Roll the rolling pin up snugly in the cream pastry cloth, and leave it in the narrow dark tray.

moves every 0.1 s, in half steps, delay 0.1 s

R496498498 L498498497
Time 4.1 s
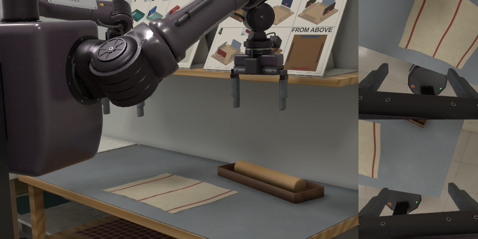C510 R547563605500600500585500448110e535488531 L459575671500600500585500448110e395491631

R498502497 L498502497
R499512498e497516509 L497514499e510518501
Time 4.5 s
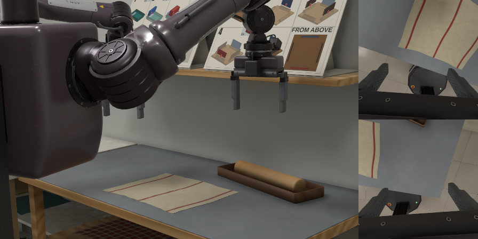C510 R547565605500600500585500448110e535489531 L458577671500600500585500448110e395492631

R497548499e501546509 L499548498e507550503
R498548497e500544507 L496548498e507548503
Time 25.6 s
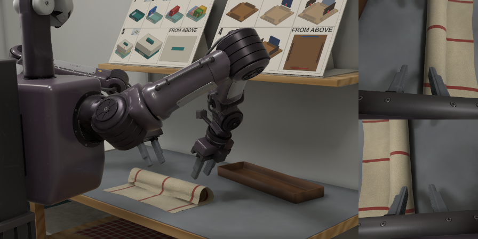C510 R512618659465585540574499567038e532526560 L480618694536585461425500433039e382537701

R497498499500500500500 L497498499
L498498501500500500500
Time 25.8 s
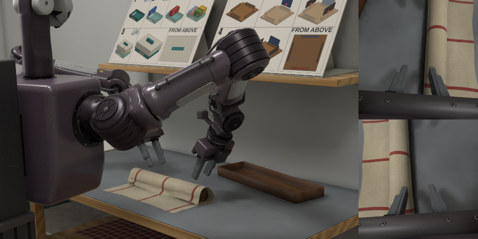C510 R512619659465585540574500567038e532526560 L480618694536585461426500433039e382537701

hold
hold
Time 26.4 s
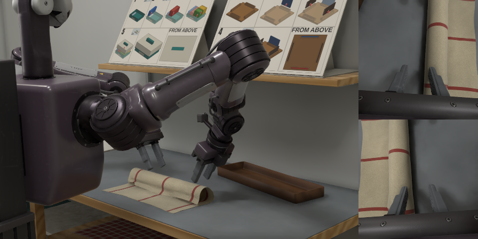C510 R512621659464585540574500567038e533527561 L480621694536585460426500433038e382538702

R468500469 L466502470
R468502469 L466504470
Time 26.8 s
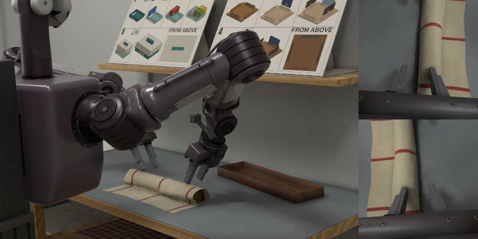C510 R506620653464584540574500567038e533527556 L474620689536585460426500433038e376538702

R469510470 L468510473
R470514469 L467514471e477500498
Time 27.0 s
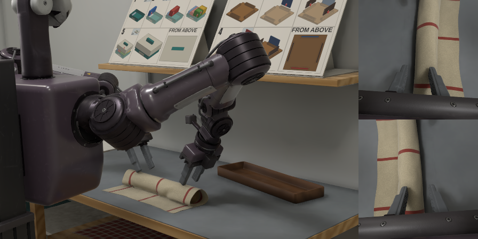C510 R502620651464584540574500567038e533528553 L471620686536584460426500433038e372538702

R472518471 L468518473
R471514474 L469516475501500502500
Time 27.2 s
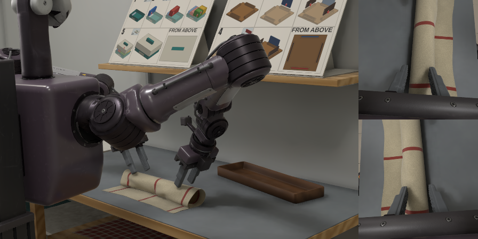C510 R499621647464585539574500567038e533529551 L468621683536584460426500433039e369538702

R471502474493500504497 L469506475495500508500
R468492469486500511508 L467496471490500514497
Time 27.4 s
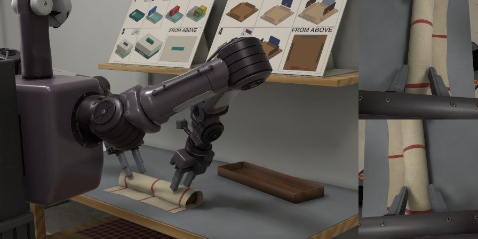C510 R496622644464584540574500567039e532530549 L464622680535585460426499433039e366539702

R469488470484500515500 L469490470486500516490
R469488470485500517500 L466490470485500517500
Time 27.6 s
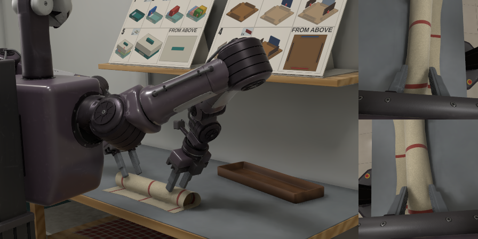C510 R493622642461585536574506567038e532530548 L462621678532585457426494433039e366539702

R466492470485500517500 L463494469485500517500
R468496469485500517500 L465498468485500517509
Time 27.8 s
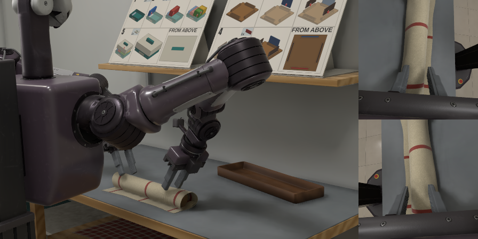C510 R489620638455584531574516566037e532530547 L458619674526584452427485434029e365538701

R468498469484500515500 L466500470485500517500
R470500472485500514513 L468500473485500517500
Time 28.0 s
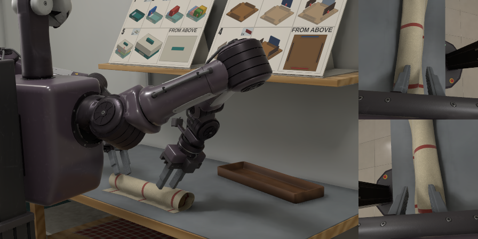C510 R487619636451583528573521565037e532531546 L455619672523583449427479434029e365538701

R479498483 L478504481e511496498
R488496496498500504509 Le509498499
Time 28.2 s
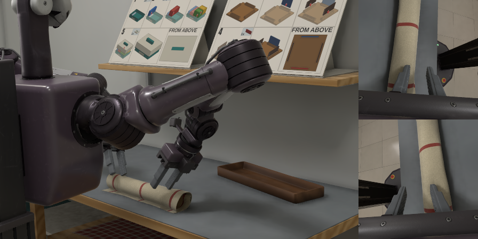C510 R484618633447581524571528564049e532531546 L452618669519581444429472436037e365538701

R484490515503500501500
R476486537508500497508 L496508498498500504500
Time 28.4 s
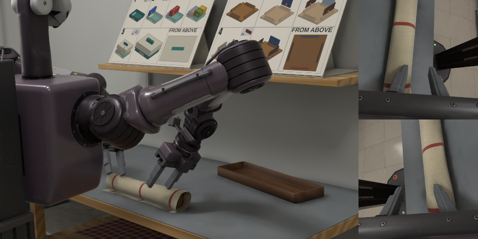C510 R482617633446581524571529564058e532531545 L451618668518581444429471436038e365538701

R474492555509502496500
R471500566511502498504
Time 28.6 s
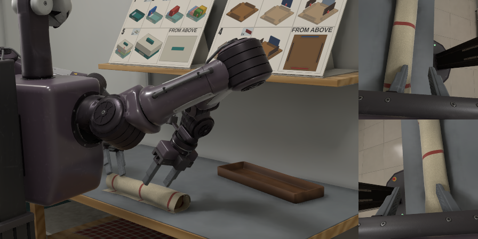C510 R479616638447581527572526565066e532528552 L451618668517581443429470436037e365538701

R472506571512502497500
R474508567512502497500
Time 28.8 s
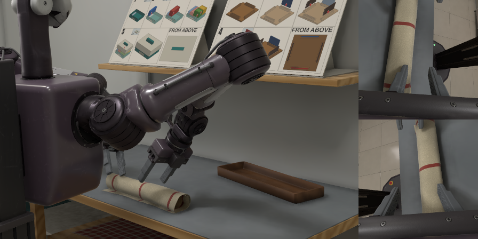C510 R477616644448580529572523565070e533527556 L451618668517581443429470436037e365538701

R479506552509502499500
R486504533506500498500
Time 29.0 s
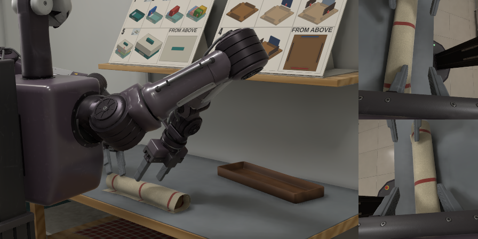C510 R474617652449579533573520566070e532526564 L451618668517581443429470436037e365538701

R494500516504500500500
hold
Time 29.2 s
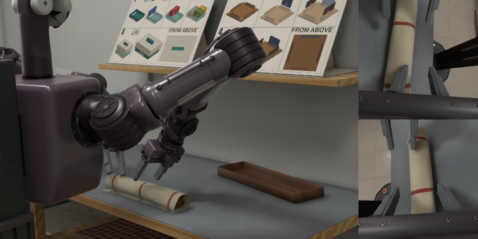C510 R473618656449579534573518566070e532526569 L451618668517580443429470436037e365538701

hold
hold
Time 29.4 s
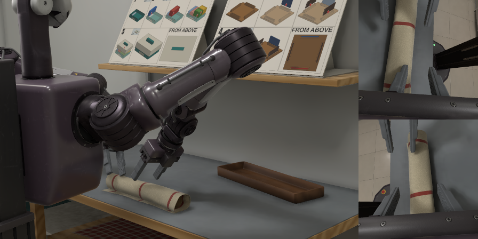C510 R472618656449579535573517566070e532526569 L451618668517580443429470436037e365538701

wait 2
R502500499
hold
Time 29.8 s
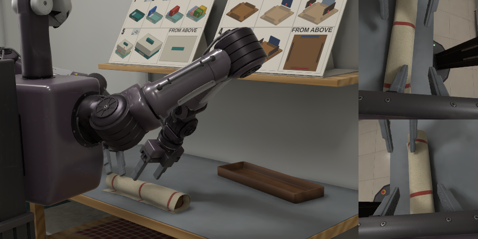C510 R473618656449579535573517566070e532526569 L451618668517580443429470436037e365538701

hold
R499500498
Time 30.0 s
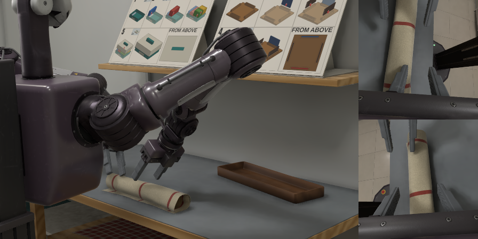C510 R473618656449579535573517566070e532526569 L451618668517580443429470436037e365538701

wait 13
R499504498
R499512498
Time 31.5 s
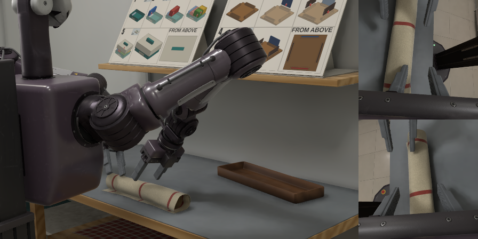C510 R473618656449579535573517566070e532526569 L451618668517580443429470436037e365538701

R496522498
R495528496
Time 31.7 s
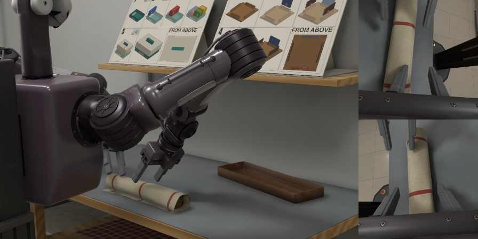C510 R473620656449579535573517566070e533526569 L451618668517581443429470436037e365538701

R495530496
R497530495
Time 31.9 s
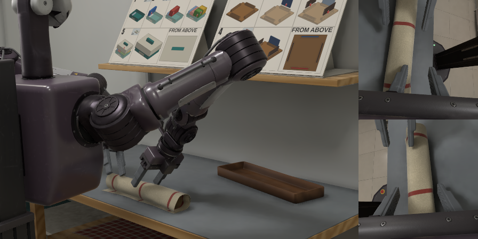C510 R472623656449579535573517566070e533528571 L451618668517580443429470436037e365538701

R497524495
R498514497
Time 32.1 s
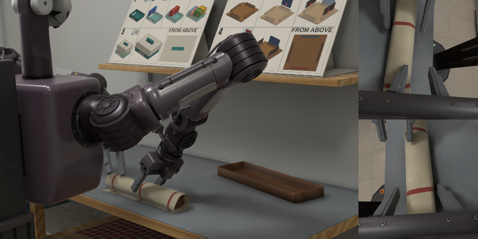C510 R472627655449579535573517566070e533529572 L451618668517580443429470436037e365538701

R499506498
hold
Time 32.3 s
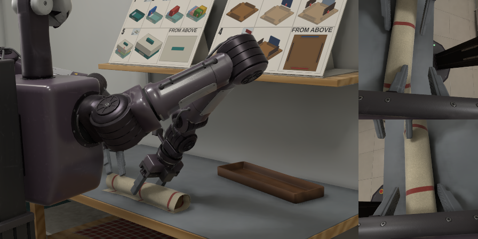C510 R472628655449579535573517566070e534530573 L451618668517580443429470436037e365538701

hold
R497500499500500500460
hold
R499498498
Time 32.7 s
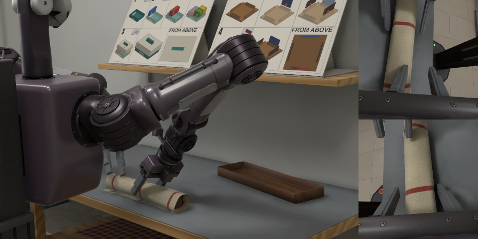C510 R472628655449579535573517566070e534530574 L451618668517581443429470436037e365538701

hold
hold
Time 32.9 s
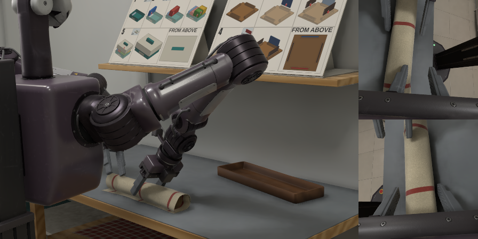C510 R472628655449578535573517566070e534530573 L451618668517580443429470436037e365538701

hold
hold
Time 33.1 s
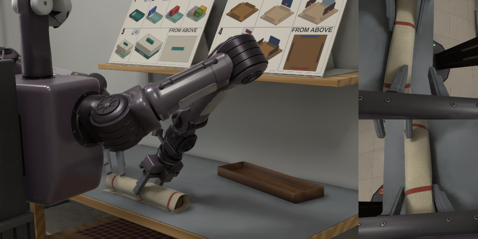C510 R472628655449579535573517566048e534530573 L451618668517580443429470436037e365538701

hold
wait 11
R501494502 L495498496503500501503
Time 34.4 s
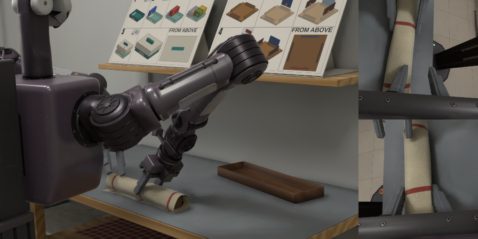C510 R472628655449579536573517566048e534530573 L451618668517580443429470436037e365538701

R508486505 L494486499507500496514
R522476507502500496500 L492472513511500488500
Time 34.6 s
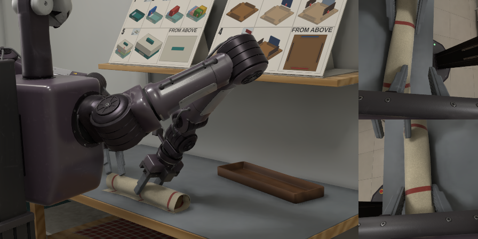C510 R472628656449579535573518566048e534530573 L451617668517581444429471436038e364538701

R537468509506502491500 L489464531515500483524
R561466510514506484500 L486470548519500481500
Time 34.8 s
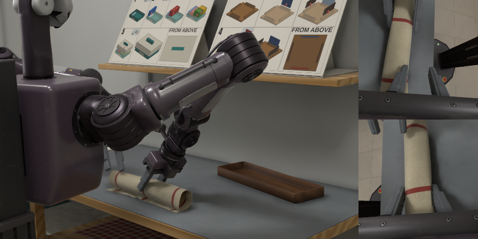C510 R477624657452580537574514566048e533528570 L450613672524583450427481434052e358536699

R585468509517508479500 L484478563519500481521
R599474510518508476500 L485482569519500481500
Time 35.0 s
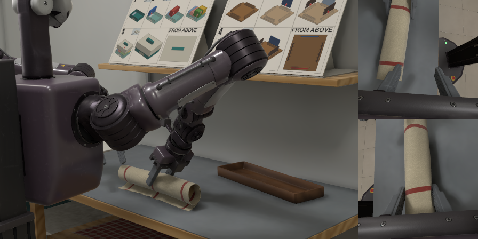C510 R483621658457580542576507565048e533527567 L449611677529584454426489433069e355536699

R603480512520508475500 L485484572519500481507e457502485
R604486514521508474500 L485484569519500481500e461504485
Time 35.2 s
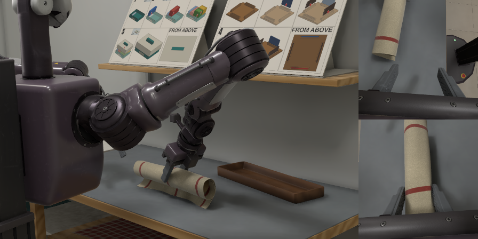C510 R494619659466581548578495563048e533526561 L447609685535585460426499433079e349537697

R605492515520508473500 L485484565517500482500e465508487
R605496515519510474500 L487486549515500486500
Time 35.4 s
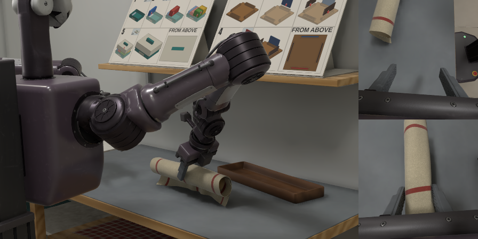C510 R509618661478579557578479559048e533528554 L445607694543584467426511434080e342538694

R604496516520510475500 L492490532510500489500
R602496515521508474500 L496496512
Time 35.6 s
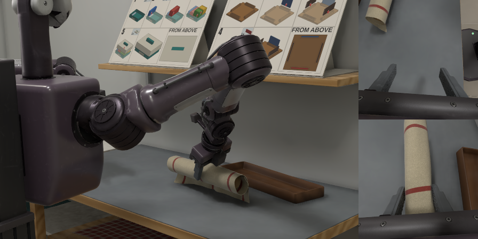C510 R518618663486577562578471555048e533529552 L444606698546584470427516434080e341538694

R596496512520508475500 L498498501
R575496509514508481500
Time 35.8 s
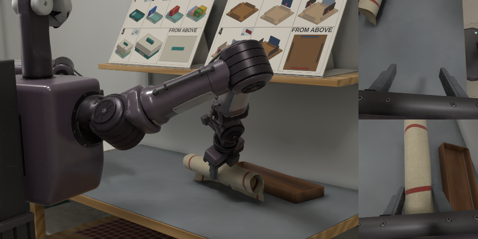C510 R532618665497572569576457549048e534533549 L444606699547583470427518434080e339539693

R548496505510506486500
R521496503
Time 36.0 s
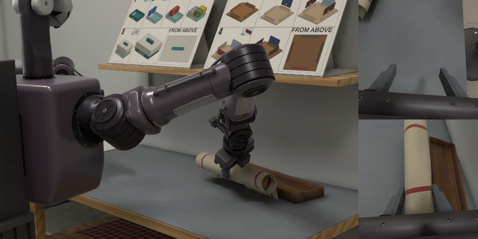C510 R538618665502570571574451545048e534534548 L445606699547583470427517434080e339539693

R504496500
hold
